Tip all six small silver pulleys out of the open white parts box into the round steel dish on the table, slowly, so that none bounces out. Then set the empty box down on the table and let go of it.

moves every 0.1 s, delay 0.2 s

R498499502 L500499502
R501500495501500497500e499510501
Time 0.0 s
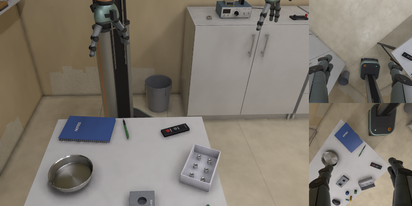C536 R458598472500600500568500573126t500425646i512574647m488574647e381521483 L618599534500600500432500427126t500575645i512426647m488426647e562562586

R506504485502500493500e497515502
R511507474503501488500e501502499
R513510465504502484500e501497499
R514509463504502481500e503495498
R513508466504502480500e499505501
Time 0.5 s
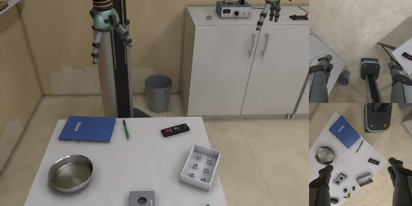C536 R461600466509600503568492573126t500425646i512574647m488574647e381523484 L618599534500600500432500427126t500575645i512426647m488426647e562562586

R512505472503502480500e500501500
R510504477502502480500e500505500 L499499502
R510502480501503480500e502499499
R510501483501505480500e501502500
R509501486500506481500e503499499
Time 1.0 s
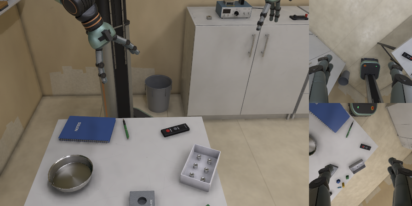C536 R469605448545589509562462569126t500425646i512574647m488574647e381523483 L618598534500600500432500427126t500575645i512426647m488426647e562562586

R509501488500506481500e499503501
R508500490499507482500e498507501
R507499492498508482500e494515505
R506500494497509483500e492519508
R505501495497511484500e490525511
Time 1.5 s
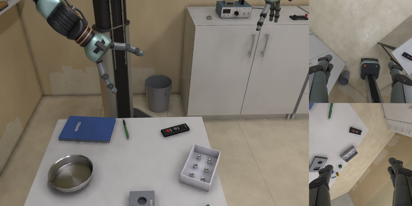C536 R475606440570571504554444563126t500425646i512574647m488574647e381525484 L618599534500600501432500427126t500575645i512426647m488426647e562563586

R505502496497512484500e489531516
R504503497496513485500e488535518
R505504498495514487500
R505504499495515488500
R507505500494516490500
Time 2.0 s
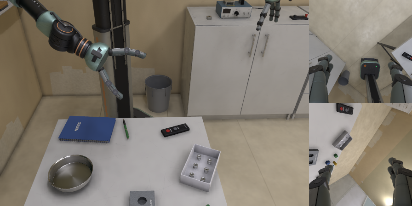C536 R478607435587547483548432556126t500425646i512574647m488574647e376538490 L618598534500600500432500427126t500575645i512426647m488426647e562562586

R509504500493517492500
R513502499493518493500
R516502498494519495500
R518499495494519497500
R520496493494518499500
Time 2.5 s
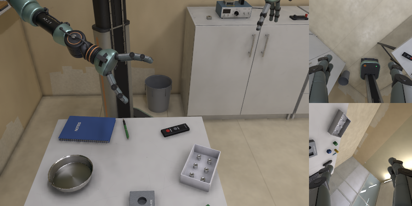C536 R484610433583530453552430548126t500425646i512574647m488574647e374560503 L618599534500600501432500427126t500575645i512426647m488426647e562562586

R523493490495518501500
R525491487496518502500
R526490485498518503500
R528489483501518504500
R529489483503518505500
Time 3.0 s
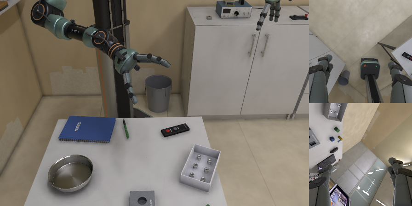C536 R493608427566525429565433536126t500425646i512574647m488574647e391587517 L618599534500600500432500427126t500575645i512426647m488426647e562562586

R531488483505517505500
R534488485507516506500
R537487487510514507500
R539486491512513508500
R540485494513511509500
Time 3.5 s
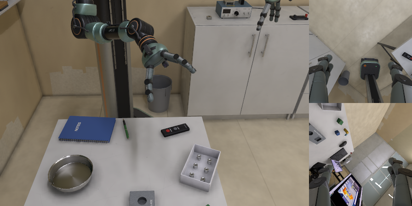C536 R510603417536536414579439508126t500425646i512574647m488574647e427598520 L618599534500600500432500427126t500575645i512426647m488426647e562562586

R541483498514509509500
R540481502515507509500
R536479505514506510500
R533476507514505511500
R526477508514505511500
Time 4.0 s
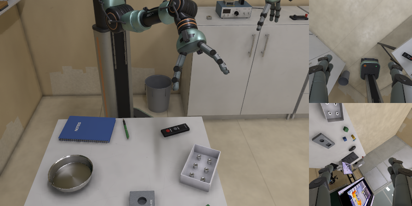C536 R531596415515560422586454481126t500425646i512574647m488574647e463587514 L618599534500600500432500427126t500575645i512426647m488426647e562562586

R520477508514504511500
R513479509513504511500
R507478509512504511500
R502480509511504510500
R498484507509503508500
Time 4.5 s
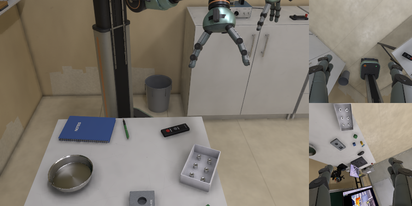C536 R542585419495578438591478465126t500425646i512574647m488574647e484564505 L618599534500600500432500427126t500575645i512426647m488426647e562563586

R497489506506502505500
R497494503503501502500
hold
hold
hold
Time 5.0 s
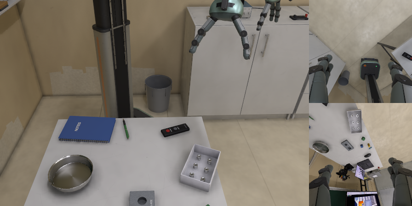C536 R542580421484583447591492460126t500425646i512574647m488574647e490549501 L618599534500600500432500427126t500575645i512426647m488426647e562563587

hold
R498499502
R497499502
R496498503
R497498502
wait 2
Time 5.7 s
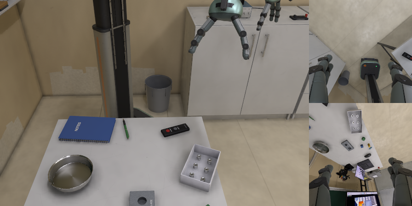C536 R542580422485584447591492460126t500425646i512574647m488574647e490550501 L618599534500600500432500427126t500575645i512426647m488426647e562563587

hold
R498500501 L499501501
R498503501e501501499 L498503501e501502499
R498508501e501505499 L498507501e501506499
R499511501e501509499 L499511501e501510499
R499514501e501512499 L499515501e502513499
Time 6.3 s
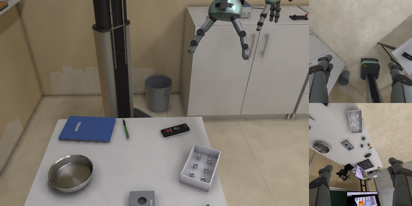C536 R541580422485583447591492460126t500425646i512574647m488574647e490551501 L618599534500600500432500427126t500575645i512426647m488426647e562563587

R499518502e501516499 L499518501e501517499
R498521502e501519499 L499521501e501519499
R498524501e500521499 L499524501e501521499
R498527501e500521499 L499527501e500522500
R498526501e500520499 L498526501e501521500
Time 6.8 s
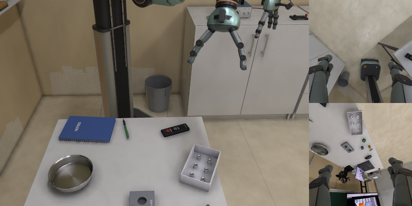C536 R541589422485584447591492460126t500425646i512574647m488574647e490560501 L618608534500600500432500427126t500575645i512426647m488426647e562572587

R498524501e500520499 L498524501e501520500
R499520501e501518499 L499520501e501519499
R499521502e501519499 L499521501e501520499
R499520502e501519499 L499521501e501520499
R498521501e501519499 L499521501e501520499
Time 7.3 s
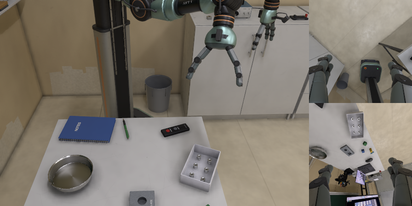C536 R541603422484583447591492460126t500425646i512574647m488574647e490572502 L618622534500600500432500427126t500575645i512426647m488426647e562584587

R498522501e500520499 L499522501e501520499
R498521501e501518499 L499520501e501519499
R499520501e501518499 L499520501e501519499
R499521501e501519499 L499521501e501520499
R499522501e501520499 L499523501e501521499
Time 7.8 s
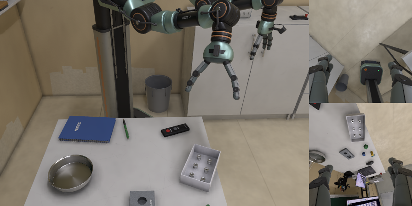C536 R541614422485583447591492460126t500425646i512574647m488574647e490584502 L618633534500600500432500427126t500575645i512426647m488426647e562596587

R499523501e500521499 L499523501e501521499
R498524501e500521499 L499524501e501522499
R498522501e500520499 L499522501e501520499
R498520501e501519499 L498520501e501520499
R499520501e501519499 L498520501e501520499
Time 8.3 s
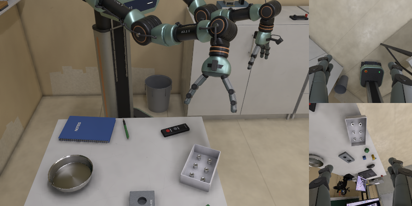C536 R541626422485583447591492460126t500425646i512574647m488574647e490596502 L618645534500600500432500427126t500575645i512426647m488426647e562608587

R499522501e501520499 L499522501e501520499
R499523501e501520499 L499524500e501520499
R499521501e501519499 L499521500e501519499
R499520501e501519499 L499520501e501519499
R498521502e501520499 L499520501e501521499
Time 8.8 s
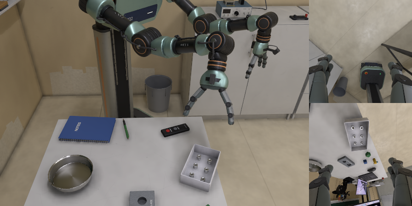C536 R541637422485583447591492460126t500425646i512574647m488574647e490608502 L618656534500600500432500427126t500575645i512426647m488426647e562620587

R498523502e500521499 L499523501e501521500
R499520501e500518499 L499520501e501519499
R499520501e501518499 L499521501e501519499
R499520501e501519499 L499520501e501520499
R498522501e500521499 L499522501e501521499
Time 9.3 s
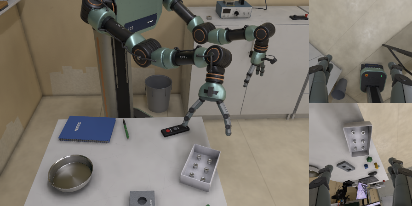C536 R541650422484584447591492460126t500425646i512574647m488574647e490619502 L618669534500600500432500427126t500575645i512426647m488426647e562631587

R499522501e500520499 L499522501e501521499
R499521501e500519499 L499521501e501520499
R499521501e501519499 L499521501e501520499
R498519501e500519499 L499520501e501520499
R499517501e501518499 L499517500e501518499
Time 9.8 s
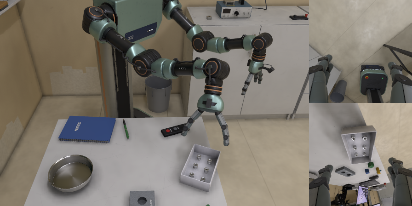C536 R541660422485583447591492460126t500425646i512574647m488574647e490631502 L618679534500600500432500427126t500575645i512426647m488426647e562643587

R499514501e501515498 L499513500e502516498
R499511501e501511498 L499510501e501512499
R499506501e500505499 L499506501e501506499
L499502501
R498500501
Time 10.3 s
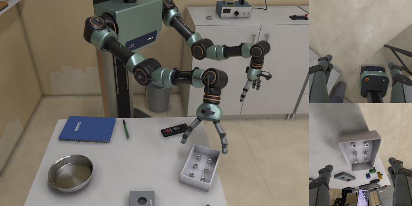C536 R541670422485583447591492460126t500425646i512574647m488574647e490640501 L618689534500600500432500427126t500575645i512426647m488426647e562653586

hold
hold
hold
R499508497t500502500i500498500m500498500
R500517494t500504501i500497501m500497501
R499527492500500499500t500513504i500490503m500490503
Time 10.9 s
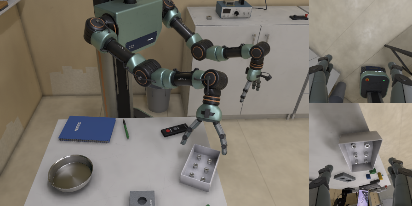C536 R541671422485583447591492460126t500425646i512574647m488574647e490641501 L618690534500600500432500427126t500575645i512426647m488426647e562653586

R497531493t500503501i500498501m500498501
R496527495t500511503i500491502m500491502
R498516497t500497499i500502499m500502499
R499506499t500506501i500495501m500495501
Rt500496498i500503499m500503499
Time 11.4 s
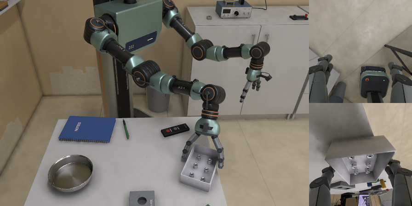C536 R541683418485584447591491460117t500433648i512567649m488567649e488642500 L618690534500600500432500427126t500575645i512426647m488426647e562653586

Rt500505500i500497500m500497500
Rt500493497i500505498m500505498
Rt500500498i500501498m500501498
Rt500501498i500500498m500500498
hold
Rt500504499i500496499m500496499
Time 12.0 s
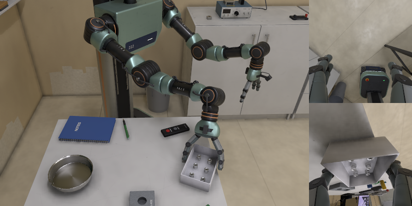C536 R541685418485584447591491460117t500433647i512567648m488567648e488641500 L618690534500600500432500427126t500575645i512426647m488426647e562653586

Rt500503500i500495500m500495500
Rt500503500i500495500m500495500
Ri500495500m500495500
Ri500495500m500495500
Rt500502500i500495500m500495500
Rt500502500i500495500m500499500
Rt500498500i500494500
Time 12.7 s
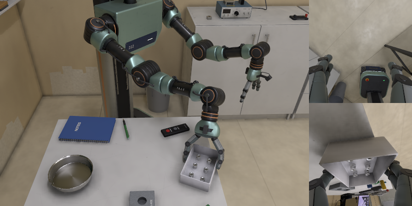C536 R541685418485584447591491460101t500440646i512558646m488559646e488641500 L618690534500600500432500427126t500575645i512426647m488426647e562653586

Rt500503501i500496501m500496501
Rt500513501i500490501m500488501
Rt500524501i500485501m500482501
Rt500526500i500483500m500481500
Rt500526500i500481500m500480500
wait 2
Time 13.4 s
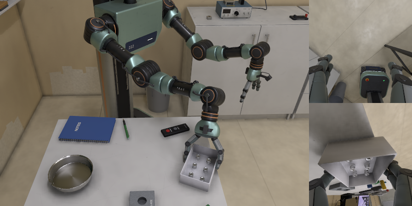C536 R541685418485584447591491460097t500441646i512555647m488556647e488641500 L618690534500600500432500427126t500575645i512426647m488426647e562653586

R499489501
R498479500500501499500
R496468497501506496500
R492463493501511493500
R484466490501514490500
R475474488501516489500
R467481487501517489500
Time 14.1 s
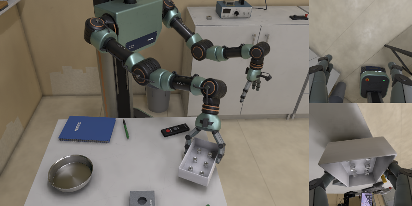C536 R540676417485585449589488455097t500441646i512555647m488556647e489637497 L618690534500600500432500427126t500575645i512426647m488426647e562653586

R461481486500517489500
R456484486499517490500
R453486486498517490500
R452488486498516490500
R448489485497517490500
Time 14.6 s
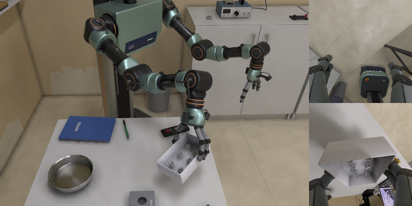C536 R526665410488588453569473432096t500441646i512555647m488556647e479642491 L618690534500600500432500427126t500575645i512426647m488426647e562653586

R446490485496517490500
R446490486496516490500
R445491486496516490500
R445491486496517490500
R447492487495517491500
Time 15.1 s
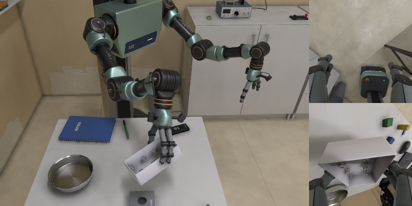C536 R498659401490587452537458417096t500441646i512555647m488556647e461650483 L618690534500600500432500427126t500575645i512426647m488426647e562653586

R447492487494516491500
R449493488494516491500
R451494489494516491500
R455494490493516491500
R458493491493516491500
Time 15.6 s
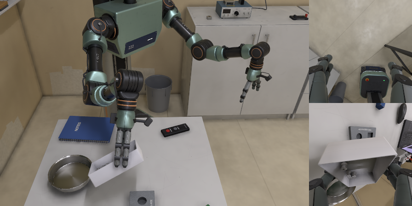C536 R472656394490584447507447415096t500441646i512554647m488556647e436652477 L618690534500600500432500427126t500575645i512426647m488426647e562653586

R463493492493516491500
R468493494492516491500
R476493496491515491500
R482493497491514492500
R484493498490515492500
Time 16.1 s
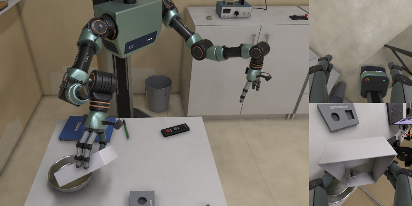C536 R451653389487579440474439425096t500441646i512554647m488556647e414649477 L618690534500600500432500427126t500575645i512426647m488426647e562653586

R486494499490515492500
R486495501489515492500
R486495503489514492500
R489496504491510494500
R492497504493507495500
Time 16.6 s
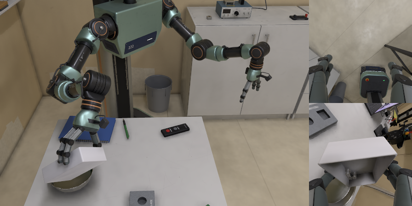C536 R441651387481569430445434449096t500441646i512554647m488556647e403647479 L618690534500600500432500427126t500575645i512426647m488426647e562653586

R496498503496504497500
hold
hold
hold
hold
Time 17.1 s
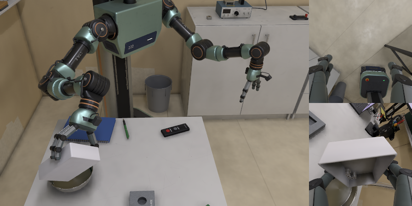C536 R438650387477563426435434463096t500441646i512554647m488556647e397644480 L618690534500600500432500427126t500575645i512426647m488426647e562653586

hold
R500498502
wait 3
R497498504497503499500
R495498505494506498500
R492498507491509496500
R491498508489510495500
R490499510487510495500
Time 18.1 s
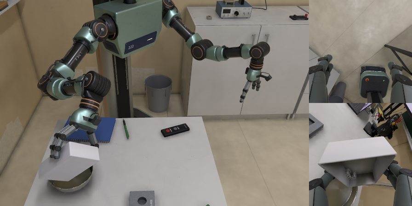C536 R437650388475561425432433468096t500441646i512554647m488556647e396644481 L618690534500600500432500427126t500575645i512426647m488426647e562653586

R491500512486510496500
R492502514485510496500
R494503515484510497500
R495504515484509498500
R497505515485508499500
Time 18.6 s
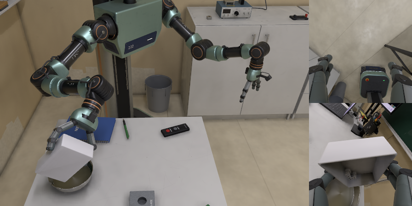C536 R432650393466545418424435496096t500441646i512554647m488556647e388642484 L618690534500600500432500427126t500575645i512426647m488426647e562653586

R498504514487506500500
R499503512489505500500
R499503510491504500500
R500503509492503501500
R500502508493502501500
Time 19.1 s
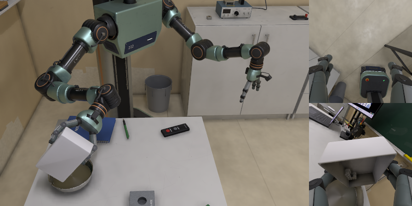C536 R431652399456525414424439522096t500441646i512554647m488556647e389652489 L618690534500600501432500427126t500575645i512426647m488426647e562653586

R500501507493501501500
R500501507493501501500
R500502507493501500500
R500501507494500500500
R500501507494500501500
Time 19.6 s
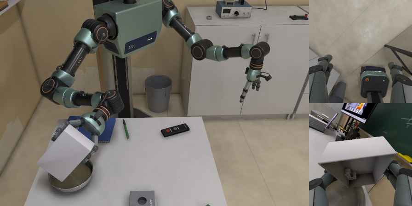C536 R431654402452514413425441531096t500441646i512554647m488556647e392660494 L618690534500600500432500427126t500575645i512426647m488426647e562653586

R500501507494500501500
R500501507494500501500
R500501507493500500500
R500501507493499500500
R500501507494499501500
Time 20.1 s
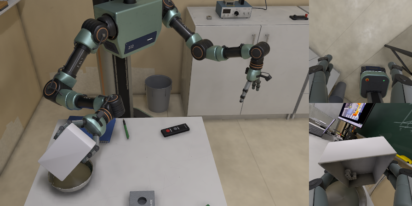C536 R431655405452504412426445538096t500441646i512554647m488556647e392664497 L618690534500600500432500427126t500575645i512426647m488426647e562653586

R500501508494499501500
R500502508494499500500
R500502507494498500500
R499501507494498501500
R499501507493498501500
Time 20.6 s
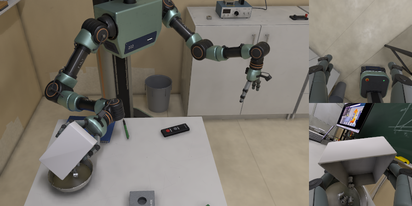C536 R431656408453494412426448543096t500441646i512554647m488556647e391668502 L618690534500600500432500427126t500575645i512426647m488426647e562653586

R499501507493497500500
R499501506494497500500
R499500505
hold
hold
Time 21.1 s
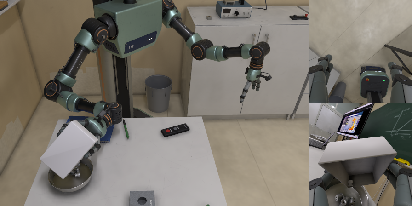C536 R431658411457484411424453545096t500441646i512554647m488556647e389669505 L618690534500600500432500427126t500575645i512426647m488426647e562653586

hold
hold
hold
hold
hold
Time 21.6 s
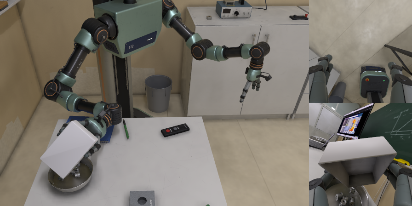C536 R431658412458483411424454545096t500441646i512554647m488556647e388669506 L618690534500600500432500427126t500575645i512426647m488426647e562653586

hold
hold
R501495499503499502500
R503492496508498505500
R505489494512497507500
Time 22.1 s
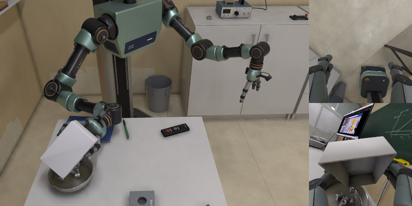C536 R431658412458483411424453545096t500441646i512554647m488556647e388669506 L618690534500600500432500427126t500575645i512426647m488426647e562653586

R507487492515496508500
R510486491517496509500
R512487491517496510500
R514489491517495510500
R515490492517495509500
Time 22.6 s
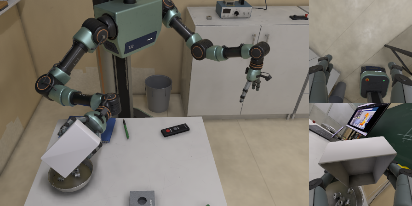C536 R435653407464500407430434527096t500441646i512554647m488556647e384658498 L618690534500600500432500427126t500575645i512426647m488426647e562653586

R515491493516496508500
R515492493515496508500
R516494493514496508500
R516494494513496507500
R517496496513496507500
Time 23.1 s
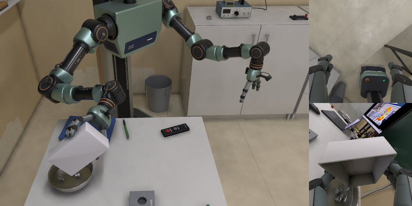C536 R443650402470522407440420500096t500441646i512554647m488556647e390656491 L618690534500600500432500427126t500575645i512426647m488426647e562653586

R518496496513496507500
R519497496513496507500
R520497496513496508500
R521498496514495508500
R524499497515495508500
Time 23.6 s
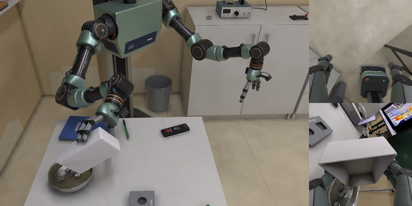C536 R453649399472541413451416476096t500441646i512554647m488556647e408663488 L618690534500600501432500427126t500575645i512426647m488426647e562653586

R526500498516495509500
R528502499517494509500
R529504500517494509500
R528505501516494509500
R528507503517494509500
